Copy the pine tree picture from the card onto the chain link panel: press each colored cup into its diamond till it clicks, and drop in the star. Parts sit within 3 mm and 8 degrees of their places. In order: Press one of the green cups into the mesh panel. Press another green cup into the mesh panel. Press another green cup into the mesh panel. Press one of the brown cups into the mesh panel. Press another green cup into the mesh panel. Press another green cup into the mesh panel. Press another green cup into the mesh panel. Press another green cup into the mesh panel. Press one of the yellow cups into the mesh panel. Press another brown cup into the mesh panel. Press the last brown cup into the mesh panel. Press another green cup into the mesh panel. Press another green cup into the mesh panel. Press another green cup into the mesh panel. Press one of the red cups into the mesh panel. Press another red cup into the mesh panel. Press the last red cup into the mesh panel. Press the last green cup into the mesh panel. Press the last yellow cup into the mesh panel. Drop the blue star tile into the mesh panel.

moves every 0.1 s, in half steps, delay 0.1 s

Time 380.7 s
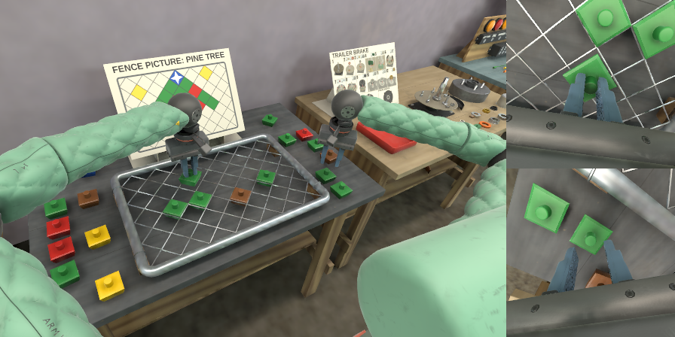C540 R576657449500600500404500527036e696623418 L464655424501600500413500450016e406584312

R502536499 L501536497501500502500
R502528499 L501530497
R501522497 L500524496
R499516498 L500510496
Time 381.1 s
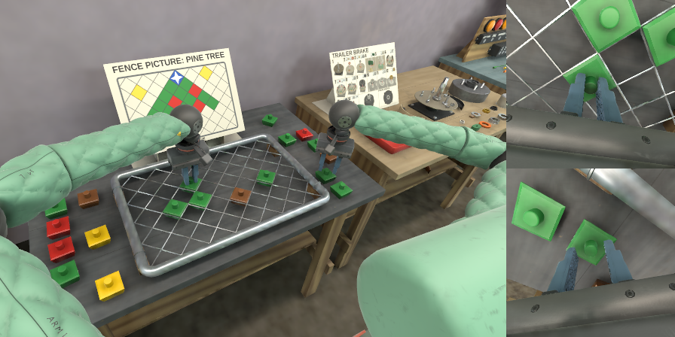C540 R576666449500600500404500527036e697623417 L464663424500600500413500450016e406586313

R498510501 L500494496
L500492496
hold
hold
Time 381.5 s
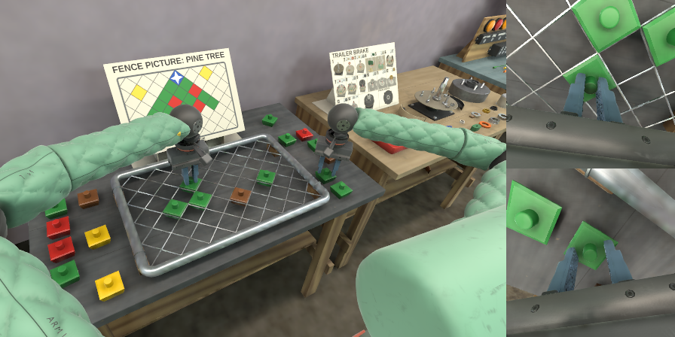C540 R576669449500600500404500527036e697624417 L464663424500600500413500450016e406587313

hold
R500496496
R502496495
hold
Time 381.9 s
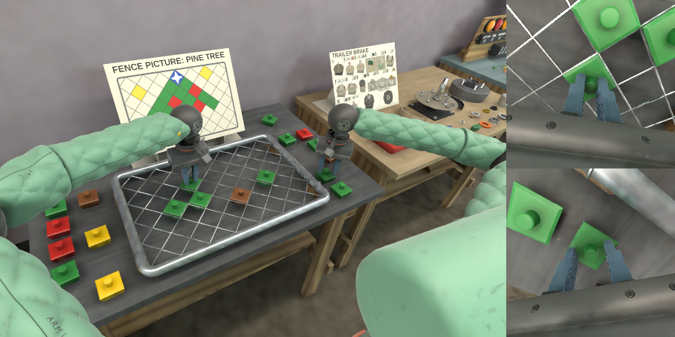C540 R576668449500600500404500527036e697624417 L464663424500600500413500450016e406587313

hold
hold
R501496497500502500464 L501490497500500500520
hold
R499496498500500500500
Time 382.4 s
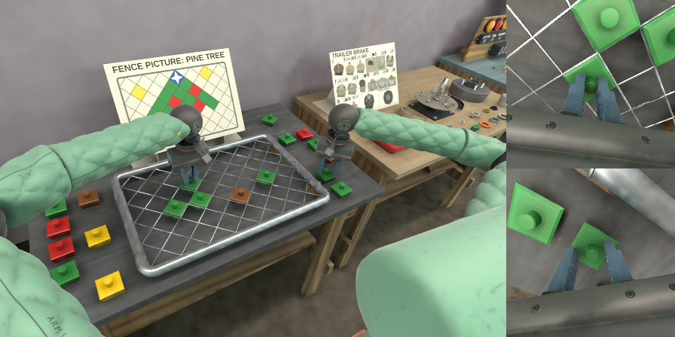C540 R576668449500600500404500527031e698624416 L464663424500600500413500450026e406587313

hold
L499500498
hold
R501484497 L500486496
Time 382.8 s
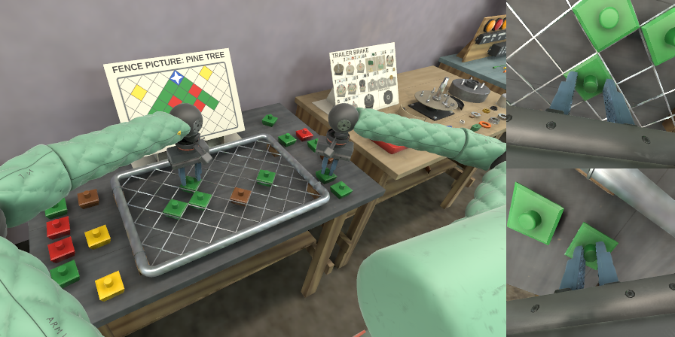C540 R576668449500600500404500527016e698624417 L464662424500600500413500450036e406586313

R500460496 L500466496
R495434494500494500500 L480452492500494500500
R483414493500484500500 L448448482500484500500e490482476
R459416490500478500500 L417458475500478500500e480486461
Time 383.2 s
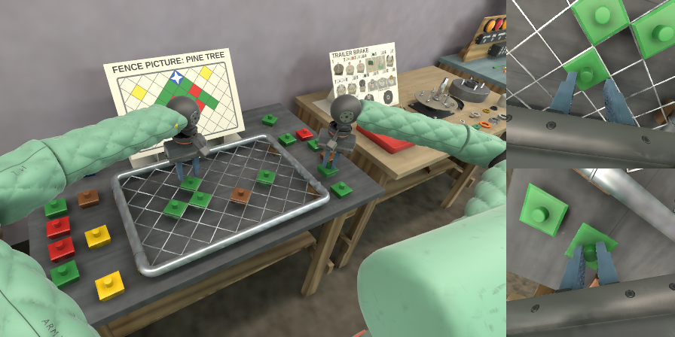C540 R575658449500600500403500524016e697623417 L461655423500600500415500447036e406584311

R430440482500476500500 L404478471500476500500e473502457
R409466477499476498500 L399496471499476498500e472512458
R404484475500476500500e410486565 L399498471500476500500e475510461
R401494475500476500500 L397496470500476500500e477508460
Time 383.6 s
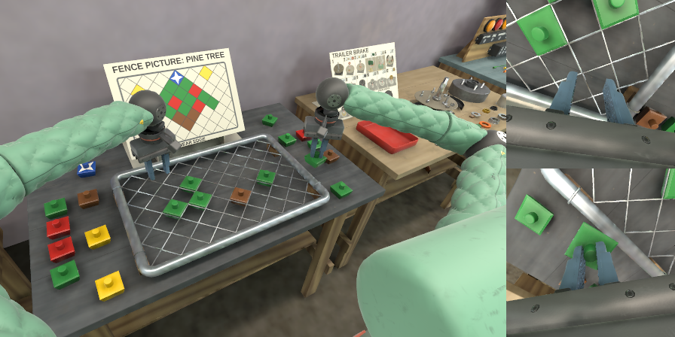C540 R559647445500600499400500506016e683621429 L440652418501600500426500433036e399582300

R403496474501476502500 L400496468500476500500
R400498473501474502500 L398494467501476502500
R401498475500476500500 L398498469501476502500
R401498475500476500500 L399498471500476500500
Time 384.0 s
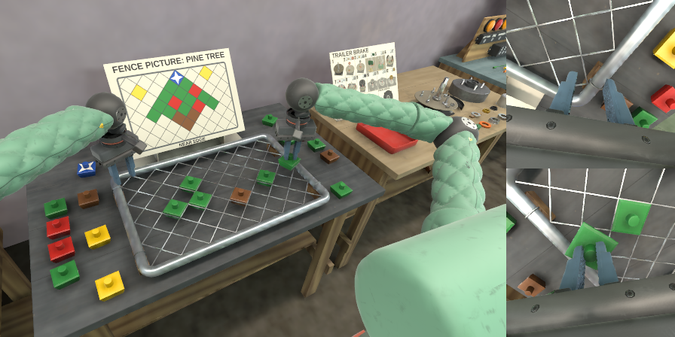C540 R538647440500600500401500487016e663618441 L418651412500600500439500420036e393583289

R399496474501476502500e391494541 L397498470500476500500e487512475
R399496476501476502500e392492536 L398496469500476500500
R401496475501476502500e388496531 L400494468501474502500
R403500474500476500500e392500527 L401498470501476502500
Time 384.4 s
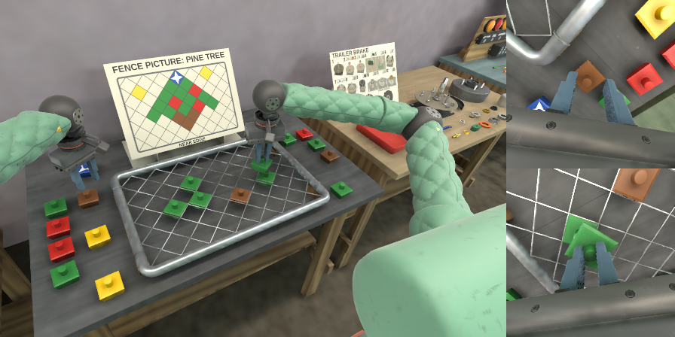C540 R515647435500600500405500469016e641616450 L395652406501600500456500410036e390585280

R404504475500476500500 L401502470500476500500
R416514478501478502500 L414512473500478500500
R442526483501482502500 L437522479501482502500
R470524491501488502500 L467522488501488502500
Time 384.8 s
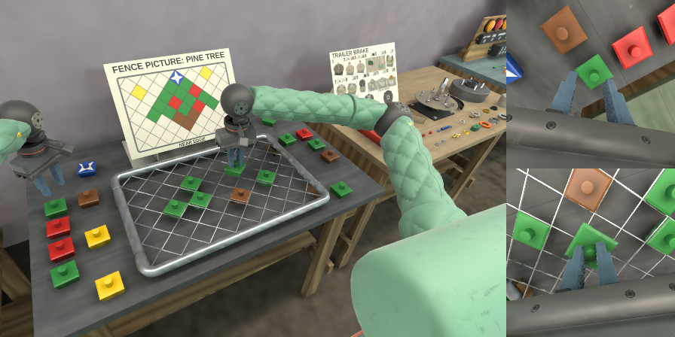C540 R496650431500600500412500453016e619616454 L375654400501600500472500404036e387587274

R491510496 L488508495
hold
R501496497500500500500
hold
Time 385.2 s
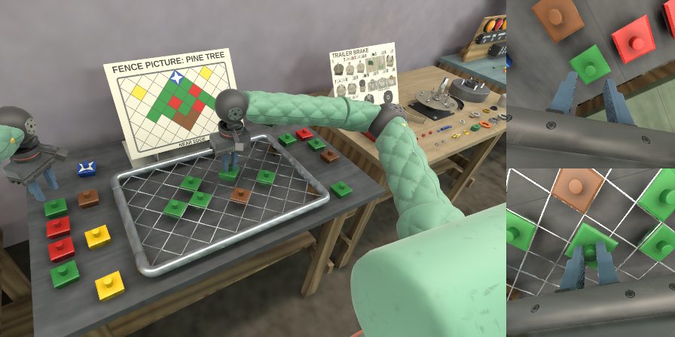C540 R493653430500600500413500450016e616618455 L372656399500600500475500403036e386589273

hold
R502498499
R503500501 L502498499
hold
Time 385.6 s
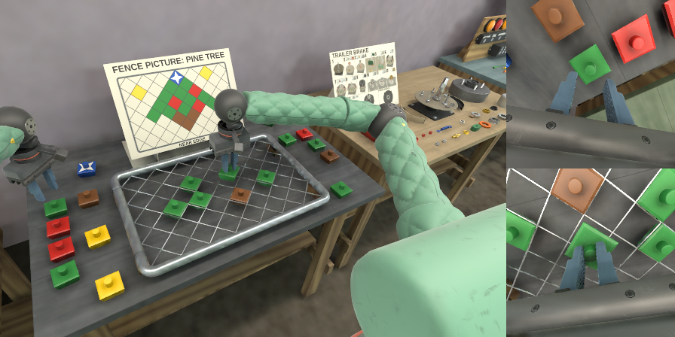C540 R493653430500600500413500450016e615618455 L372656399500600500475500403036e386589273

L502496499
hold
hold
R499522498 L501514497
R498546496500502500500 L501530497
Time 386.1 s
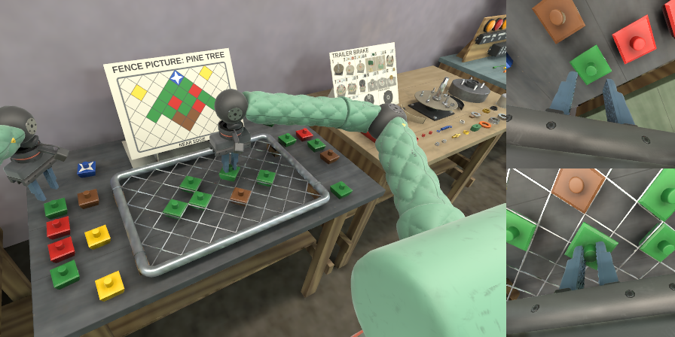C540 R493653431500600500413500450016e616618455 L372656400500600500475500403036e386589273

R501548497 L501538497500498500500
R501536497e494516501 L502536499
R501528497e491512500 L501532497
R501526497e494516501 L501524497500500500500
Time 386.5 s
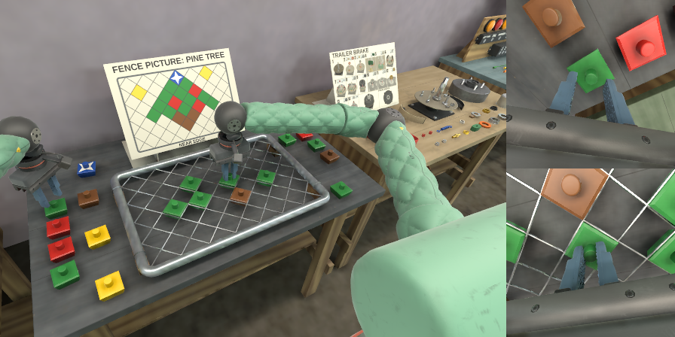C540 R493663431500600500413500451016e616622455 L372664400500600500476500403036e385592274

R501512497e494512501 L499518498
R501496497 L500510500
R500492496
R498490496
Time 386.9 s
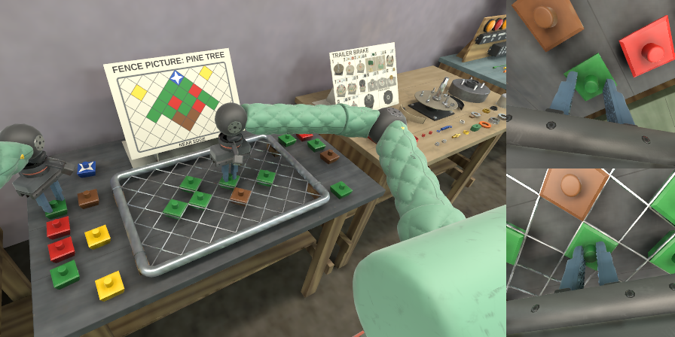C540 R493663430500600500413500451016e616622455 L372668400500600500476500403036e385595274

hold
hold
hold
hold
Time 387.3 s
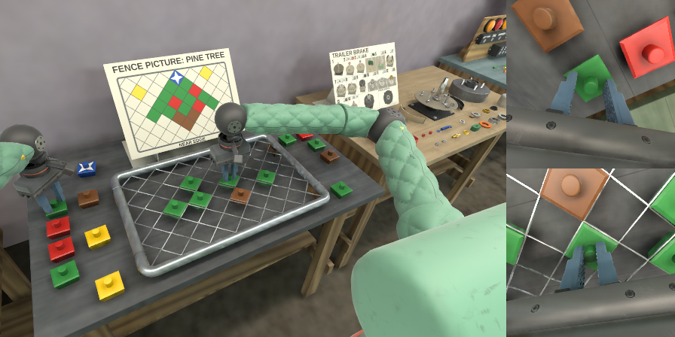C540 R493663430500600500413500451016e616622455 L372668400500600500476500403036e385595274

hold
L499496494
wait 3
R498490496500500500520 L499498498500500500464
hold
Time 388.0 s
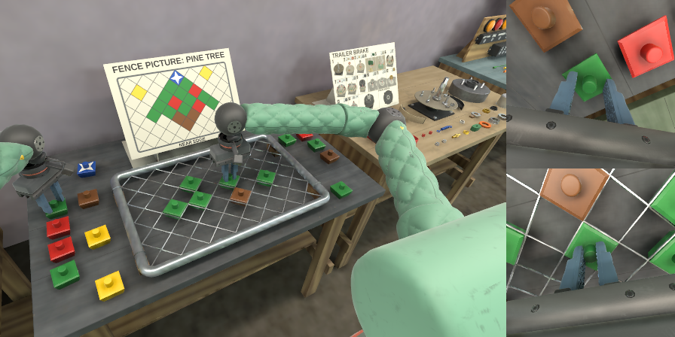C540 R493663430500600500413500451016e616622455 L372668399500600500476500403036e385594273

L501498497
hold
R501496497
hold
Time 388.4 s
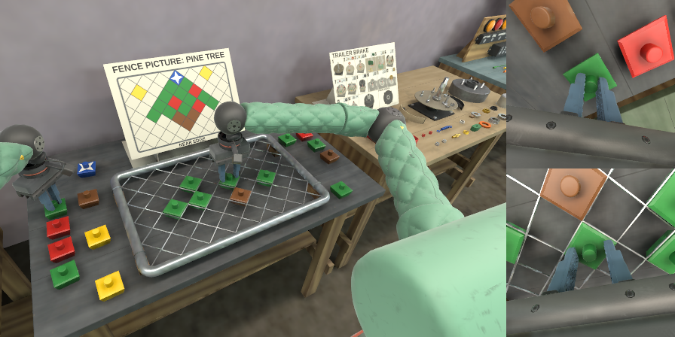C540 R493662430500600500413500451036e616621455 L372668399500600500476500403016e385594274

R502488499 L501484497
R502468499 L501460497e507488514
R514452509501506502500 L507432501500506500500e511476517
R539446527500514500500 L521408505500514500500e513472520
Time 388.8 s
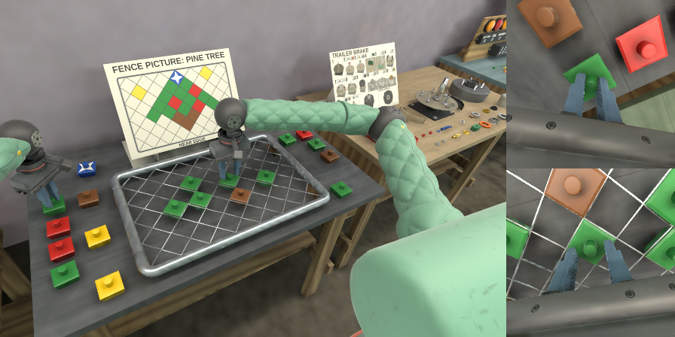C540 R493659431500600500413500451036e616620455 L372665399500600500476500403016e385592273

R564456546500520500500 L547414516500520500500e516476530
R577478557500522500500 L576440528500522500500e518482543
R582494563500522500500 L594472537498522501500e520492555
R580498562500522500500 L597488540500522500500e520498555
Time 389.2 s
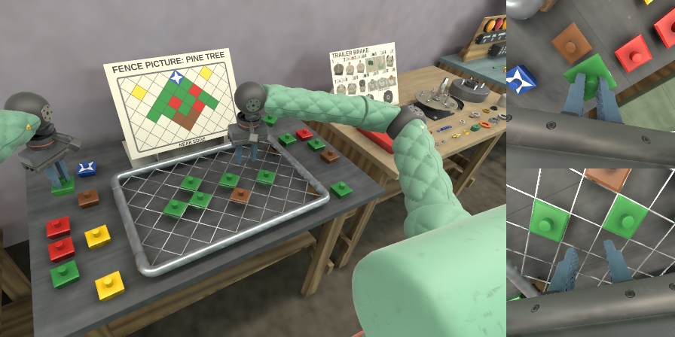C540 R508651441500600500406500465036e630618453 L384648404500600500461500408016e388585276

R580498560502522499500 L601496538502522499500e520500555
R580496560502522499500 L600496536502522499500
R580494560500522500500 L603496537499522498500
R580496560499522498500 L601498538499522498500
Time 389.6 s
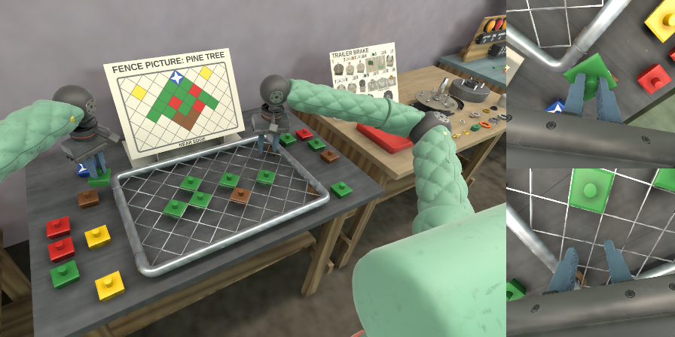C540 R525651455499600500402499481036e647619448 L406647413500600500446500416016e392582285

R580498560501522497500e555502476 L601498538500522500500e530500568
R579496561502522499500 L598498537500522500500e532500567
R580494560503524501500 L603496537502522499500e534504570
R580496560500524500500 L603498537502522499500e537506571
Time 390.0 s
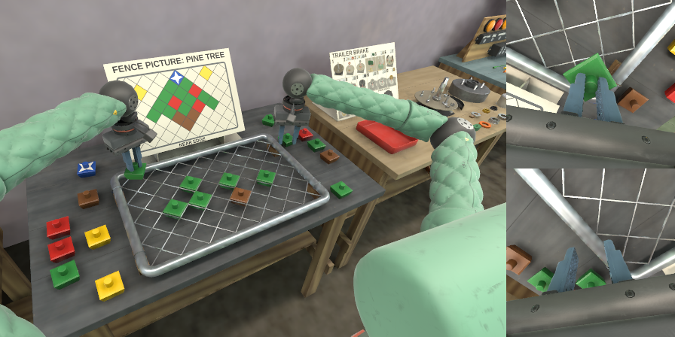C540 R543651469500600500400500498036e662620442 L428648422500600499433500426016e398581297

R580496560500522500500 L601498538500522500500
R579496561500520500500 L599498539500522500500
R581500561502522499500 L601500538502522499500
R580502560502522499500 L600502536502522499500e548514574
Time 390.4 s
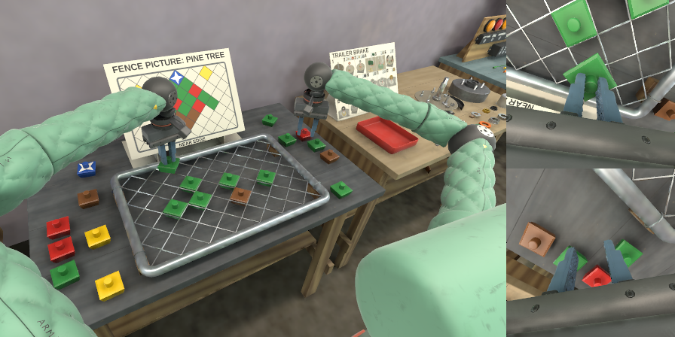C540 R561652483499600499401500515036e674621435 L451648431500600500421500438016e406581310

R566508549502520499500 L584512528500520500500e545514565
R547518534502516499500 L560524521500518500500e534522552
R528520519500512500500 L533524512502512499500e519526537
R510508506 L511512503e509520522
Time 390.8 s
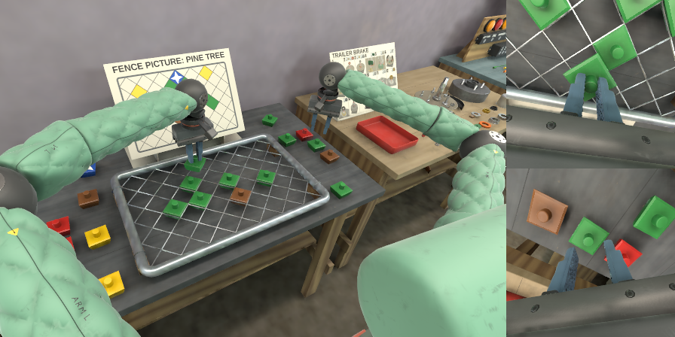C540 R573655492500600500404500527036e681622430 L466651437500600500414499449016e414582321

R501498497 Le508512516
L500496496
hold
hold
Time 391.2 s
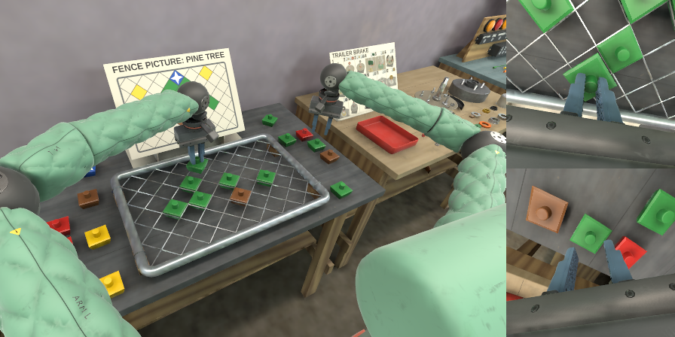C540 R575656493500600500405500530036e682622429 L468653437500600500413500451016e414583322

hold
R498496496
hold
hold
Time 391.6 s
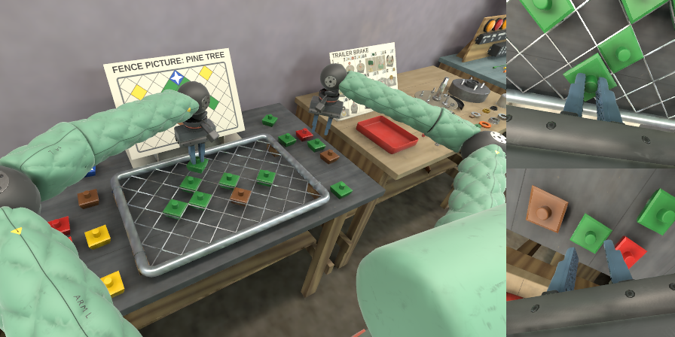C540 R575656493500600500404500530036e682622430 L468653437500600500413500451016e414583322

hold
R501512497 L499524498
R501528497 L499548498
R501536497 L499550498
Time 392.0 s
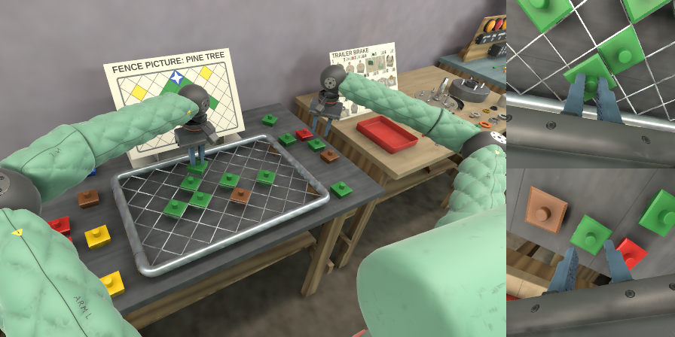C540 R575658493500600500404500530036e682622429 L468657437500600500413500451016e414584323

R501534497 L499534498500500500500
R501528497 L500528496
R501520497 L500524496
R499514498 L500510496
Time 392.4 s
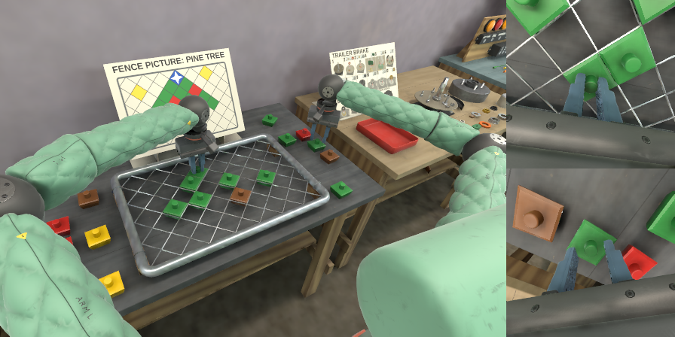C540 R575666493500600500404500530036e683624429 L467663438500600501413500451016e413589324

R497510499 L500494496e512500514
L501490497e510500511
hold
hold
